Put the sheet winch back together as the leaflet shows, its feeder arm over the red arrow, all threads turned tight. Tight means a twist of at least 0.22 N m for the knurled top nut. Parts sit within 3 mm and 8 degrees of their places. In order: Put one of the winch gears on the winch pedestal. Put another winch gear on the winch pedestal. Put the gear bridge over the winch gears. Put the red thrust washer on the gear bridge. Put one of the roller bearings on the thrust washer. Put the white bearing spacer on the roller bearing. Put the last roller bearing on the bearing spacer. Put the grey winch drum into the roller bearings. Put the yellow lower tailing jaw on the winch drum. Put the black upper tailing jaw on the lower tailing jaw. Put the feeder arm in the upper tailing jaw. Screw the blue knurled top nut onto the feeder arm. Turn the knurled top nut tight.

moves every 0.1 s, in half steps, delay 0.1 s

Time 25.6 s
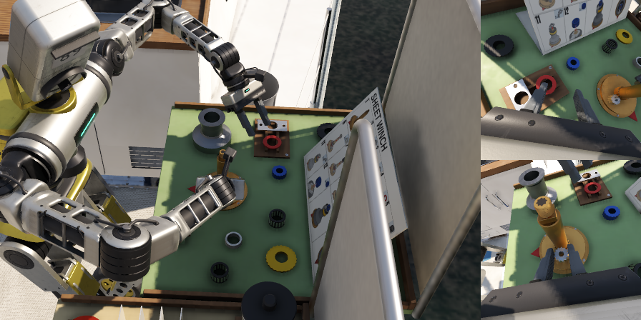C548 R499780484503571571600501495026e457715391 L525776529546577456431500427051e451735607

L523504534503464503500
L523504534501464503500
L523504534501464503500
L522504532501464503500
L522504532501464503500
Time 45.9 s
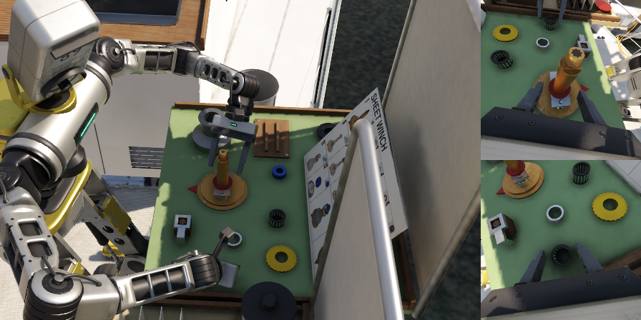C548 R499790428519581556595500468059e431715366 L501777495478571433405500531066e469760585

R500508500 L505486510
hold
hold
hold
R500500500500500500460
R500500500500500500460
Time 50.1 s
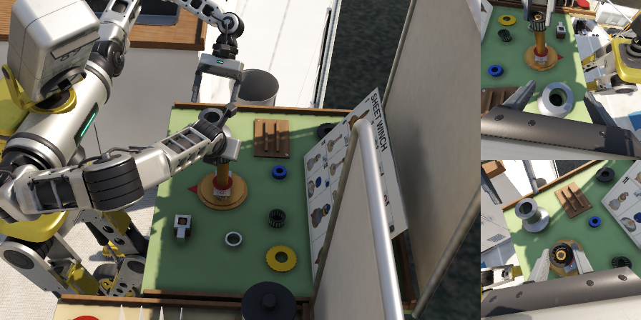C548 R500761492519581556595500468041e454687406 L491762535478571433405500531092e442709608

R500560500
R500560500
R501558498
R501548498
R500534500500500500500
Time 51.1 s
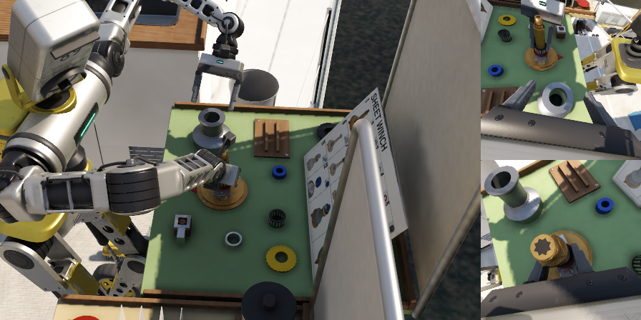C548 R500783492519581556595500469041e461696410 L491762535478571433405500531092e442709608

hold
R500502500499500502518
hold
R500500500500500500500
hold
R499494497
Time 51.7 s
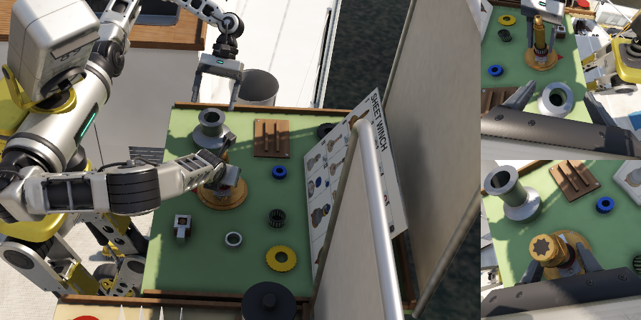C548 R500783492518581556595500469059e461696410 L491762535478571433405500531092e442709608

R498486493
R496472483
R492456476
R492448469
R493452461
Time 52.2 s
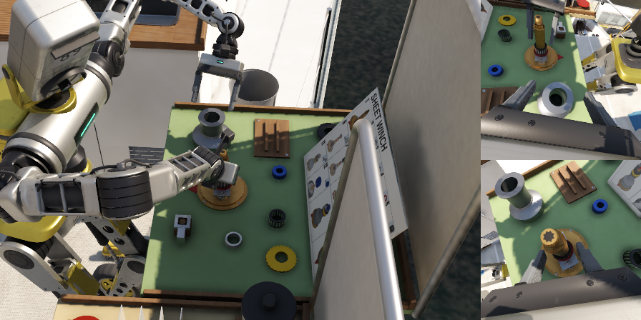C548 R499775488518581556595500468059e458693406 L491762535478571433405500531092e442709608

R500468449503500499500e471498446
R511492436508500496500e474524433
R520516422510498497500e476554421
R526532412511498498500
R529538411512500496500
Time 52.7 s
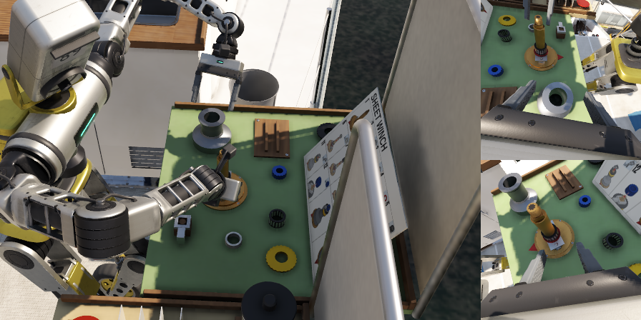C548 R501772471520577560595500469059e450697389 L491762535478571433405500531092e442709608

R528538414512502496500
R524532430510500497500
R517522449507500498500
R510512472
R503504491501500498500
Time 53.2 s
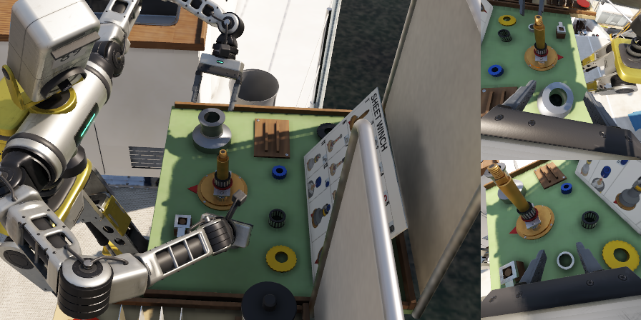C548 R507780453522571567595500469059e442716374 L492762535478571433405500531092e442709608

hold
R500500500
hold
R500506500
R499516502
R499528502
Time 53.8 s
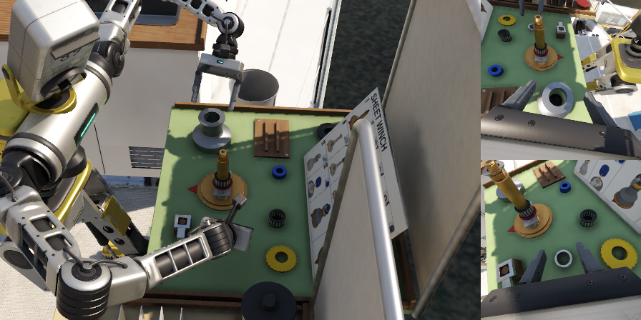C548 R507781451522571567595500469059e442717373 L491762535478571433405500531092e442709608

R497540501
R498542499
R500534500
R500522500
R500512500
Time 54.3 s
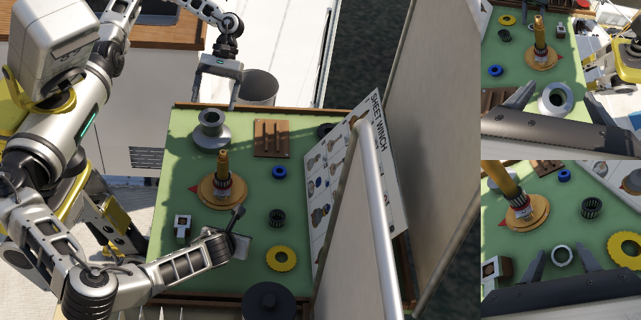C548 R507791452522571567595500469059e443722374 L491762535478571433405500531092e442709608

R500506500
hold
hold
hold
R500500500500500500460
R500500500500500500460
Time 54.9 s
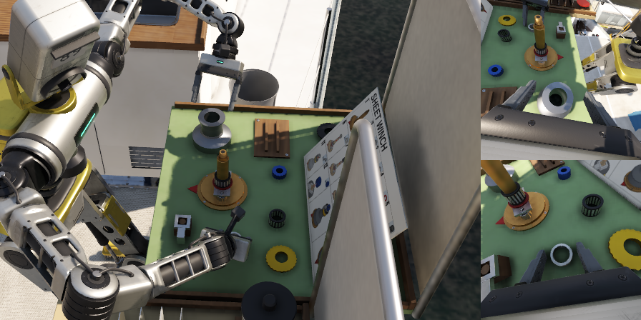C548 R507792452522571567595500469059e443724374 L491762535478571433405500531092e442709608

R500500500500500500460
R500500500500500500490
R500496500500500500490
R500490500500500500490
R500476506
R497460514e502464505
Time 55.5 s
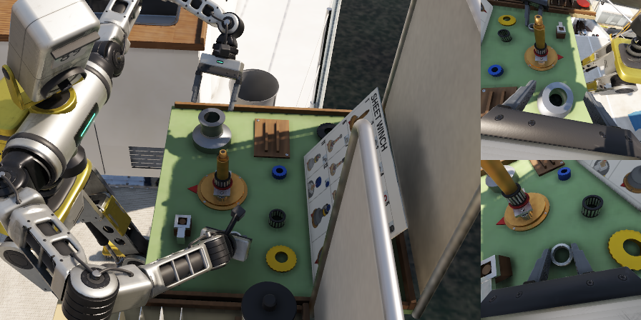C548 R507792452522571567595500469040e443723374 L491762535478571433405500531092e442709608

R494444528e507454511
R493432542e509450516
R491424552e509444521
R490422556e508440524
R489422558e508442529
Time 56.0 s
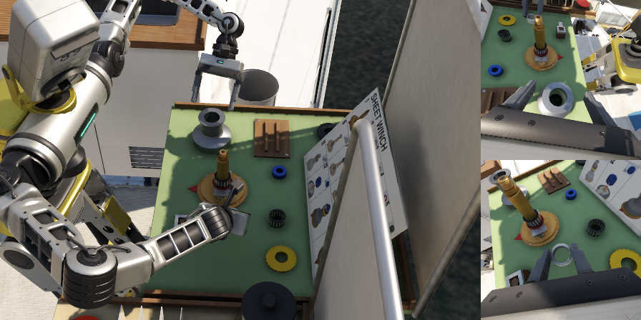C548 R506776460522571567595500469040e445711377 L491762535478571433405500531092e442709608

R489422558e507444533
R489422558e506446534
R492424557e504448536
R490438560
R488458566502500501500
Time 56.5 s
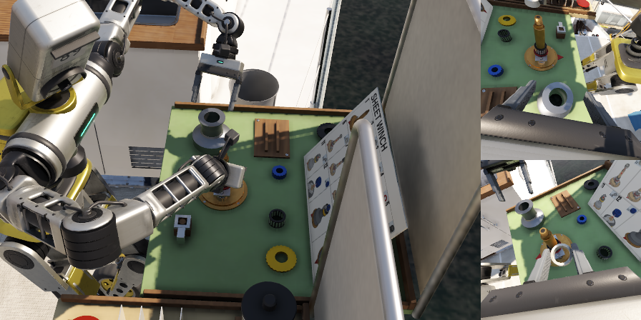C548 R503756475522571567595500469040e446695386 L491762535478571433405500531092e442709608

R489484564
R491508554
R495518537
R497516518
R500510506
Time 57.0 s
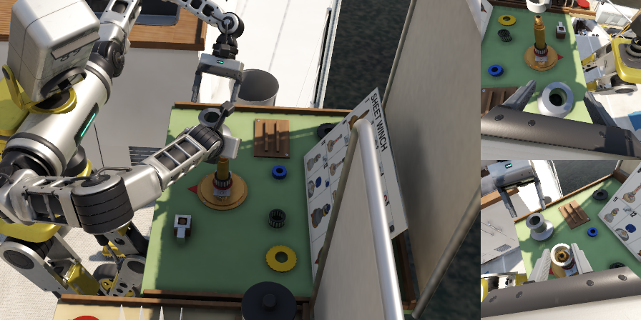C548 R500751491522571567595500469040e451689397 L491762536478571433405500531092e442709608

R500504500
hold
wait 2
R500502500
R500506500
R498516499
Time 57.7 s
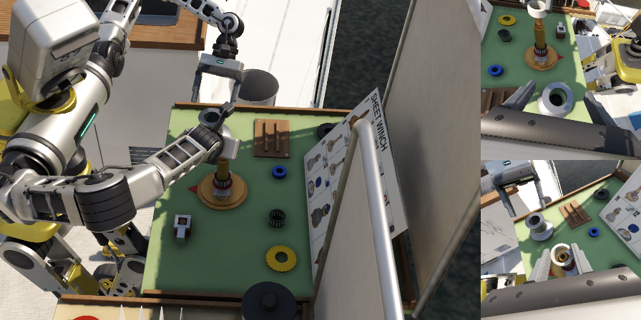C548 R500752492522571567595500469040e451689398 L491762535478571433405500531092e442709608

R498524499
R500530500
R500536500
R500542500
R500548500
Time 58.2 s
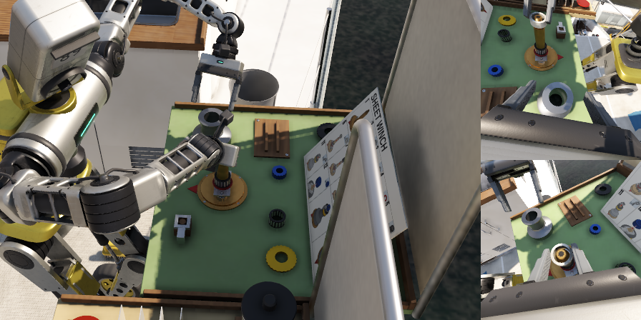C548 R500759492522571567595500469040e453692398 L491762535478571433405500531092e442709608

R500554500
R501556498
R500548500
R500536500
R500522500
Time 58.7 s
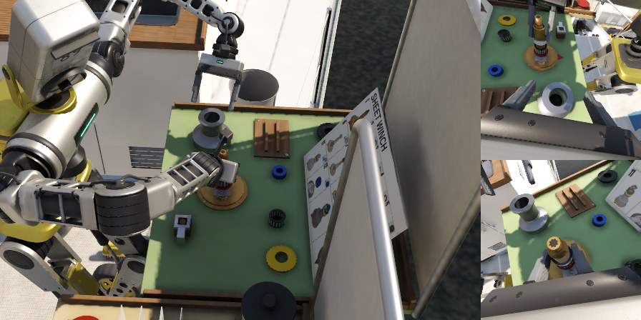C548 R500773492522571567595500469040e457698400 L491762535478571433405500531092e442709608

R501512498
R502506501
hold
R500500500
hold
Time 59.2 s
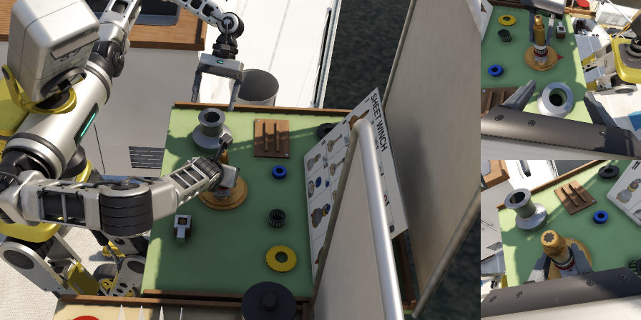C548 R500776492522571567595500469040e458699401 L491762535478571433405500531092e442709608

R500500500500500500518
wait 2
R500500500
hold
R498492495
R496482488
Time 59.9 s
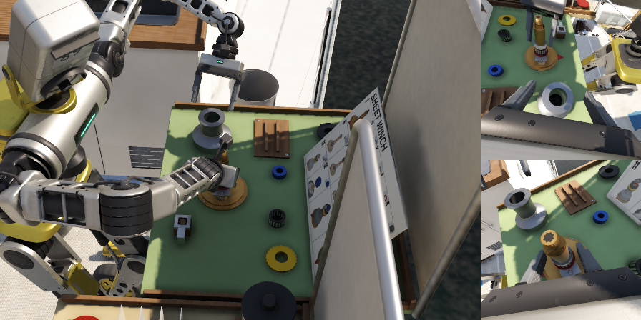C548 R500776492522571567595500469058e458699401 L491762535478571433405500531092e442709608

R492468476
R491458467
R496460458
R506470451
R525490439
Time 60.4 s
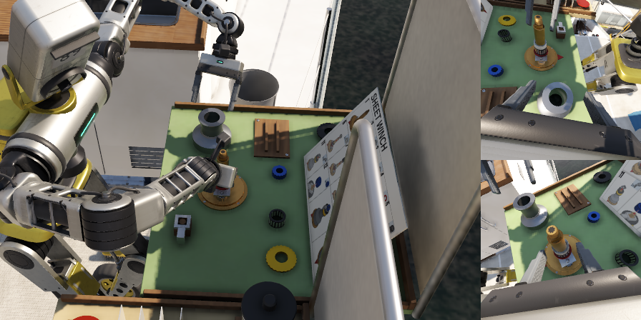C548 R499767483522571567595500469058e452696393 L491762535478571433405500531092e442709608

R543510431
R554524430e495550468
R561528439e504548484
R572528461e519550505
R583528484e536550528
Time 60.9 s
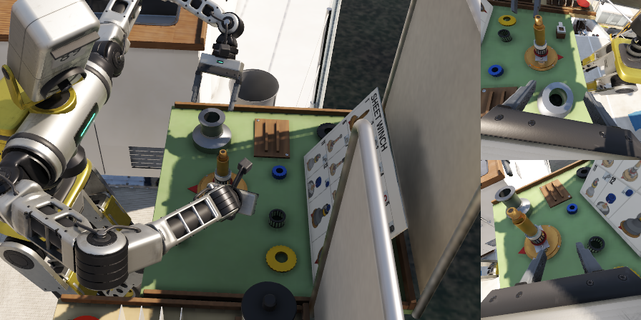C548 R510770467522571567595500469058e449708382 L491762535478571433405500531092e442709608

R588526503e545546546
R584524510e546544555
R565520509
R542512507
R520504503
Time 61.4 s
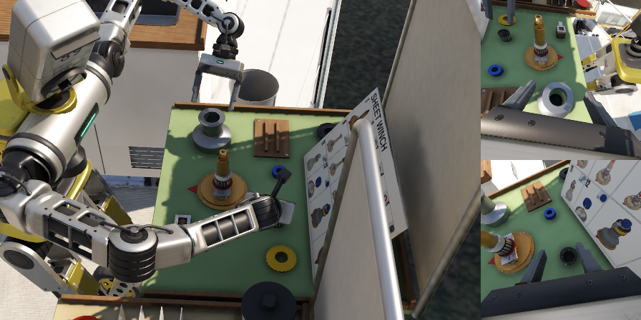C548 R532778467521571567595501469058e459721393 L492762535478571433405500531092e442709608

R506500500
hold
hold
R500514500
R502526501
R502542501
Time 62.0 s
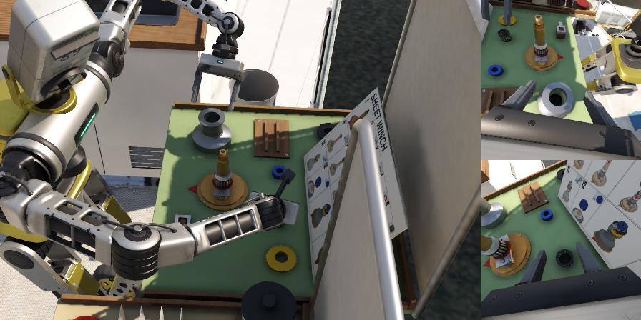C548 R534779467522571567595500469058e461722396 L491762535478571433405500531092e442709608

R502550501498502499500
R500546500
R500534500500500500500
R502522501
R500512500
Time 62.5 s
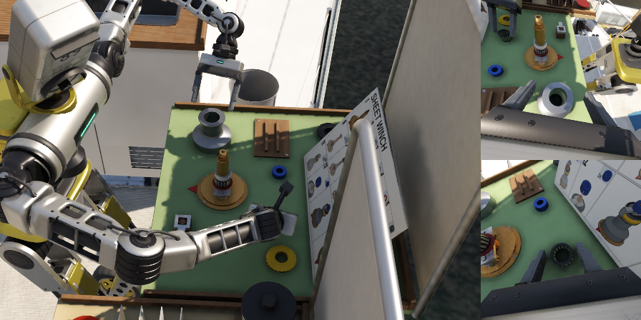C548 R534789467522571567595500468058e462729397 L491762535478571433405500531092e442709608

R500504500
hold
hold
R500500500500500500460
R500500500500500500460
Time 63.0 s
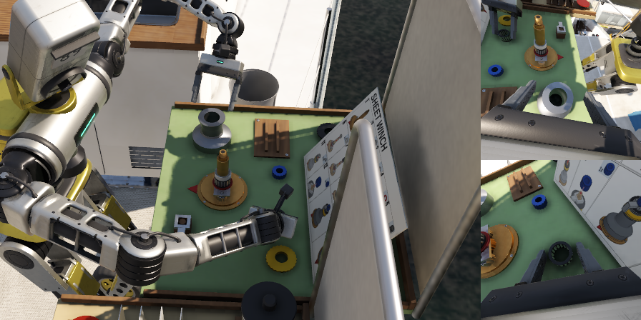C548 R534792467522571567595500468056e462730397 L491762535478571433405500531092e442709608

R500500500500500500460
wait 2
R500494500
R497484501
R491466507
R482450513
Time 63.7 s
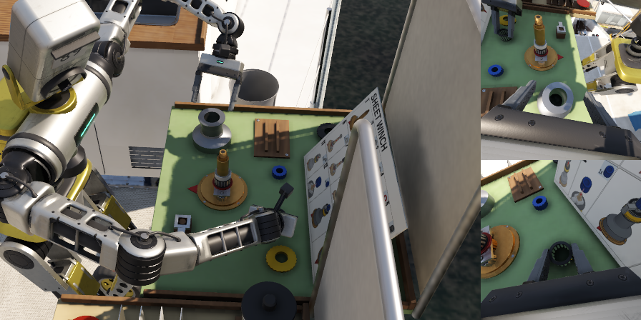C548 R534790467522571567595500468041e462729397 L492762535478571433405500531092e442709608

R471436521
R459428530
R453424534
R451422535e483426494
R451420535
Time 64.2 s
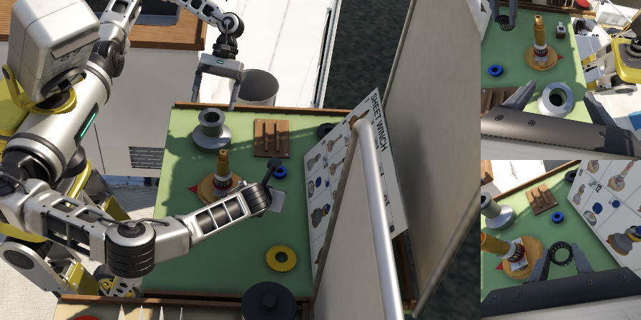C548 R525773474523571567595500468041e459715393 L491762535478571433405500531092e442709608

R451422535
R451424535
R450428537
R447446540
R444470541
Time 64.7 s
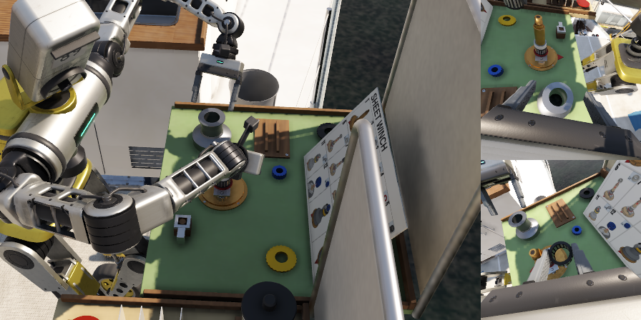C548 R513754482523571567595500468041e453696394 L491762535478571433405500531092e442709608

R450498537
R460516528
R477520517
R491512507
R497506501
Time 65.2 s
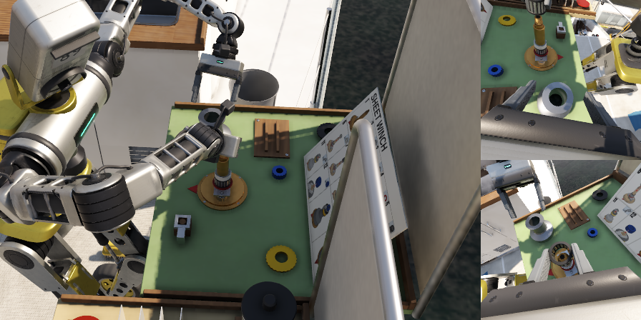C548 R500751492523571567595500468041e451689397 L491762535478571433405500531092e442709608

hold
hold
hold
R502502501
R501508498
R501518498
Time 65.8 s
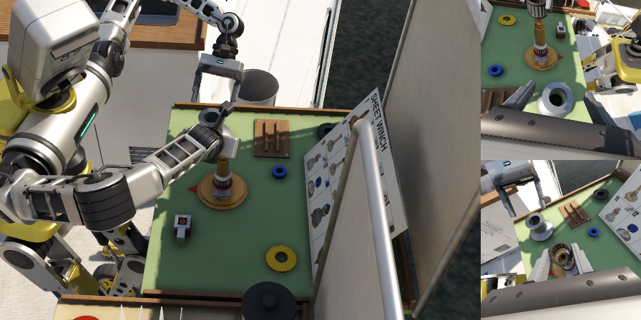C548 R500752492522571567595500468041e451689398 L491762535478571433405500531092e442709608

R500526500
R500536500
R500542500
R500548500
R500552500
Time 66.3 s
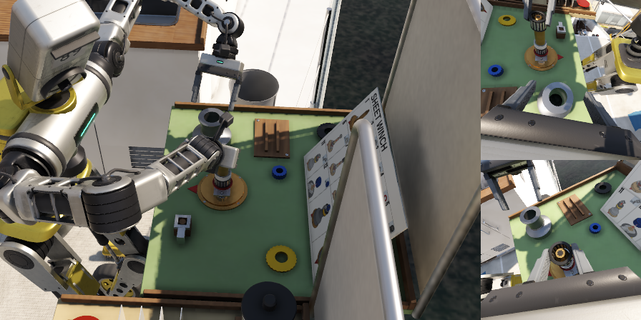C548 R500761492522571567595500468041e453692399 L491762535478571433405500531092e442709608

R500550500
R500542500
R500528500
R500514500
R500504500
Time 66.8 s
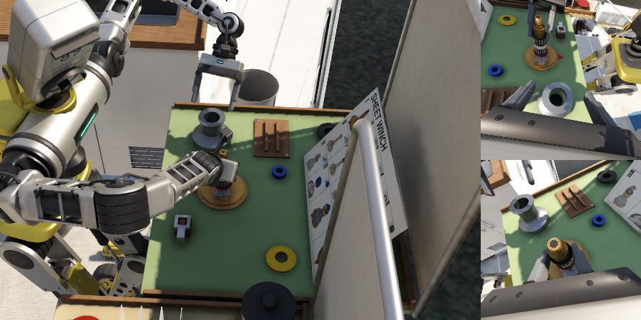C548 R500772492522571567595500468041e457696401 L491762535478571433405500531092e442709608

hold
hold
R500500500500500500518
hold
hold
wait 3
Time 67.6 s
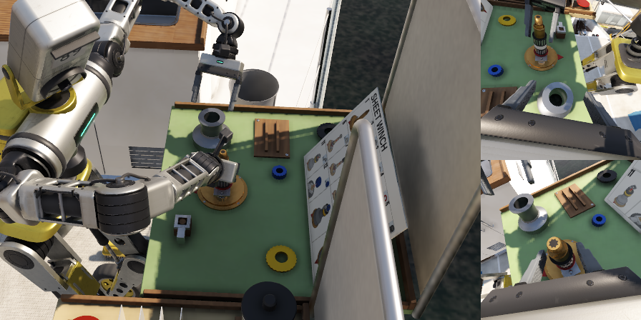C548 R500772492522571567595500468059e457697401 L491762535478571433405500531092e442709608

R499498497 L498506499
R498492493 L499516497
R495480485 L497530497
R491468478e477482475 L497542497
R491460473e473482469 L499542497
R492458471e472486466 L498536499
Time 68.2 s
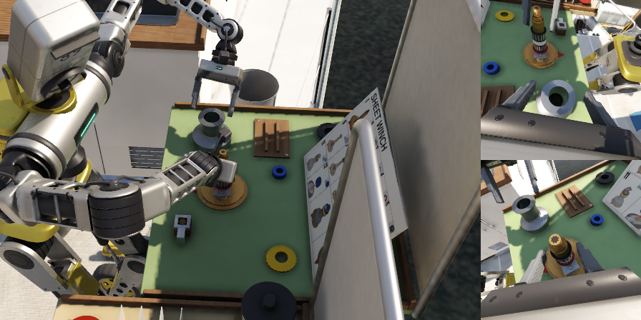C548 R499768489523571567595500468059e454695397 L491768535478571433405500531092e443711608

R492466476e475490469 L500524500
R494476483e482494480 L500514500
R497486490e489496489
L500502500
hold
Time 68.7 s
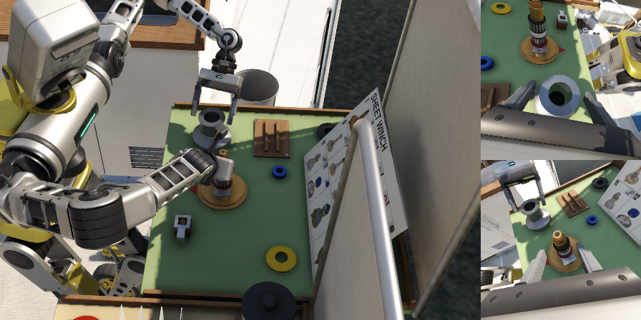C548 R497760483522571567595500468059e449692391 L491774535478571433405500531092e444714608

hold
L500500500500502500460
L500500500500502500460
L502500501500500500460
L500500500500500500490
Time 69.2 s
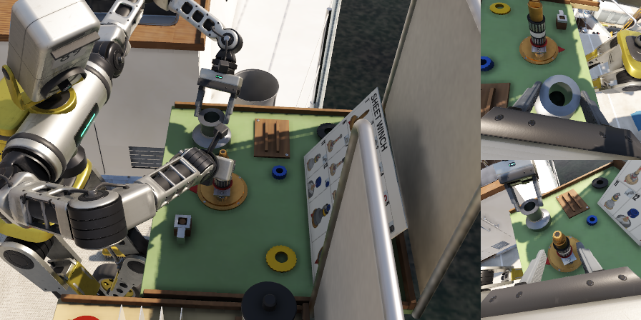C548 R497760483522571567595500468059e449692391 L491774535477571433405500532073e445715608

R504502495499502502531 L502496501500500500490
R512508485497506501500 L501488498500500500490
R526514471493514502500 L503470493
R540522455488522504500 L502448484
R544524450487526506500 L504436478
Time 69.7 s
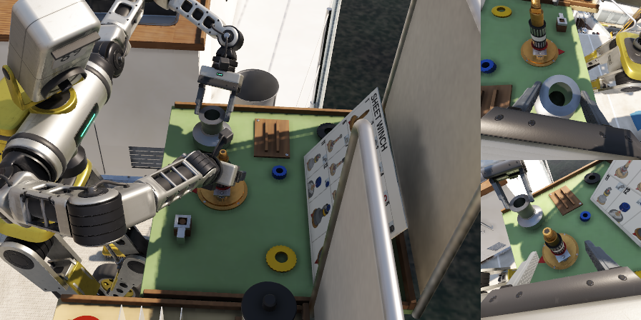C548 R501762478526574562592500461090e448691391 L491770534477571433405500532073e444714608

R538522455489522507500 L503438474
R534518461490518505500 L505444470
R533518463490518505500 L505446470e536616490
R535520462492520505500 L507442470e547620477
R534520459491522507500 L509436465
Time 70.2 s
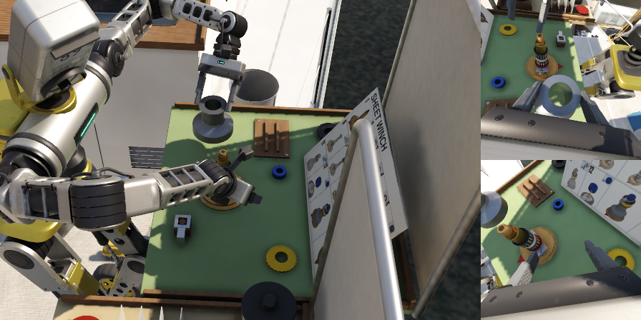C548 R512768467533581549583500444090e449687396 L492754526477571433405500532073e449729608

R536522456491522507500 L506434460
R544524450488526508500 L507422453
R550530442487530512500e520516516 L509414448
R553530439489532513500e522532504 L513424437
R552530436489532513500e523542500 L513446426
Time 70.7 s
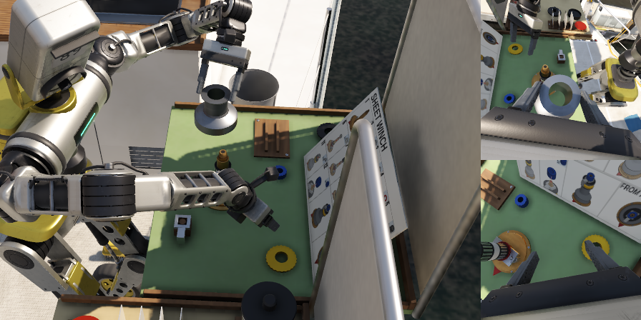C548 R522774455535587534569500428090e452688401 L494736516477571433405499532073e469742595

R550530440489530513500e523546500 L513474413
R546526445491528512500e523548500 L515498408
R535520458495520509500e520544499 L514512418
R521514474495514507500e511534498 L511516436
R509506488 L505514463
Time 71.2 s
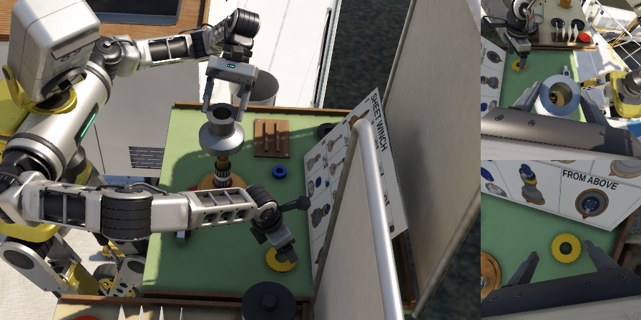C548 R535782439531594517547501412090e458701400 L498732492477571433405499532073e485742576

R503500497 L503510486
hold
hold
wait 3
L497498501
hold
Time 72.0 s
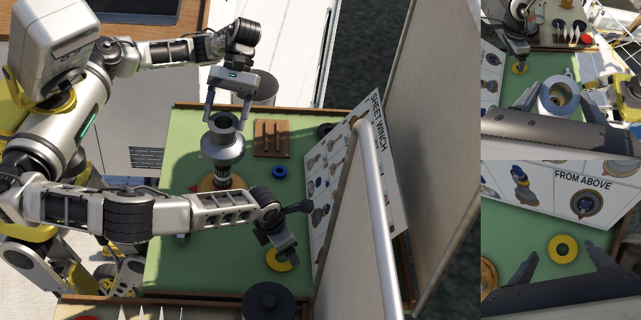C548 R536782438530594515545500411090e459703400 L499734488477571433405500532073e487743573

R497500501
hold
hold
hold
L500502500
L499506502
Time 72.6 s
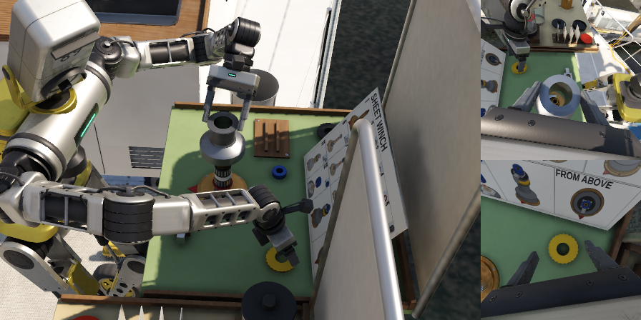C548 R536782438530594515545500411090e459703400 L499734488477571433405500532073e487743573

L501514503
L501522503
L499530502
L499536502
L499544502
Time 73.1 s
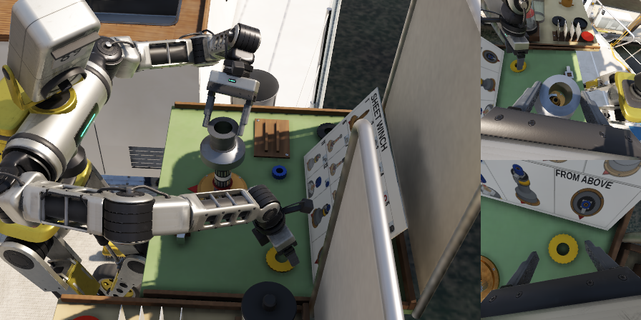C548 R536782438530594516545500411090e459703400 L499738489477571433405500532073e485746575

L499552502
L500560500
L500564500
L500564500
L499560502
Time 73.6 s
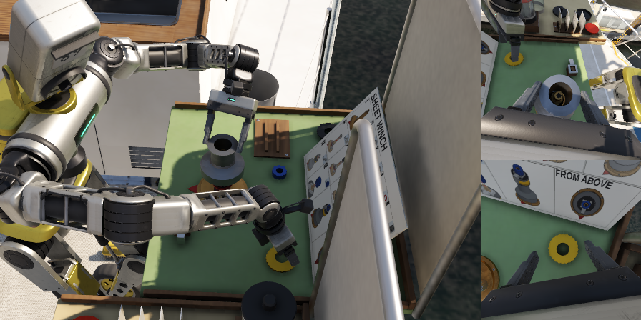C548 R536782438530594516545500411090e459703400 L499754489477571433405500532074e479753579

L499550502
L499538502
L500530500
L500524500
L500514500
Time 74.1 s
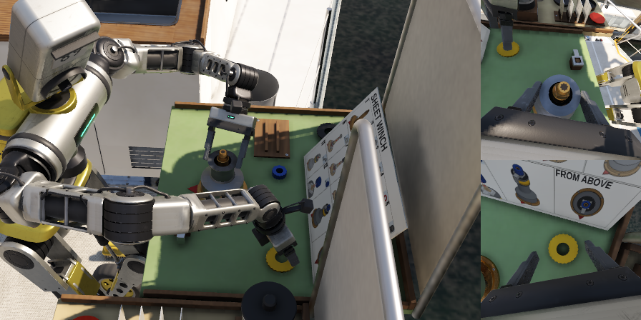C548 R536782438530594516545500411090e459703400 L499767489477571433405500532073e475758581

L500508500
hold
hold
L499500502500500500518
hold
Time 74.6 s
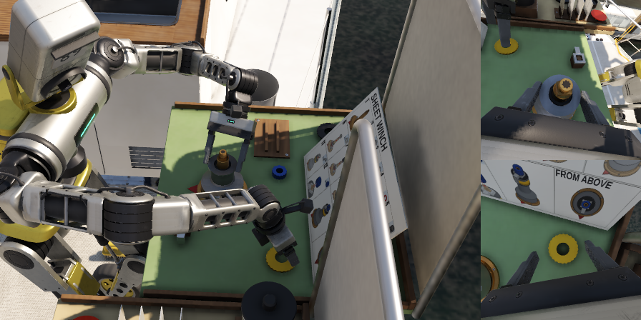C548 R536782438530594516545500411090e459703400 L499770489477571433405500532073e474759581

hold
hold
R500502500
R502514501e503514497 L500494504
R503530499e503528491 L503486510
R503544499e507534494 L508474518
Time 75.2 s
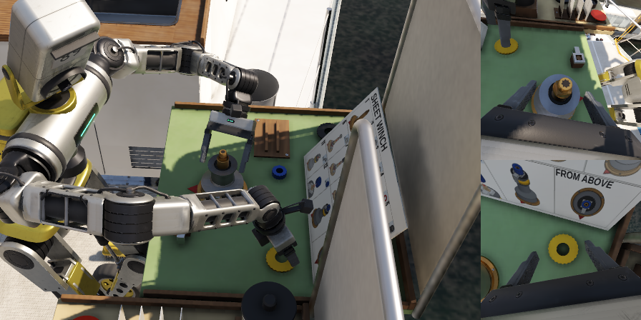C548 R536783438530594515545500411090e459704400 L499770489477571433405500532091e474758582

R502548501e508536496 L510464525
R500538500e506532496 L510460529
R500522500e500522494 L508462529
L507470522
L504480512
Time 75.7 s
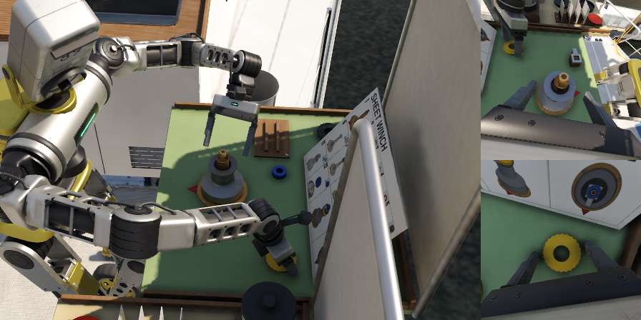C548 R536794438530594516545500411090e461712399 L501761496477571433405500532091e474754585

L502490505
R500500500
hold
L500500500
R500500500500500500460
R500500500500500500460
